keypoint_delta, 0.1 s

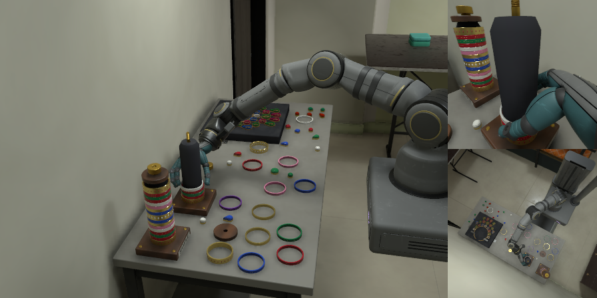R -106 639 1008, 4 67 -74, -98 -10 -14, 64, tips 13 1 105, 18 76 106, 3 81 106. Base. Camera 709, -2 48 88, 100 4 0

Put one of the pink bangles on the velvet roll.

R499499502505501500496500499t499498500i500504500m500499500 B500500500
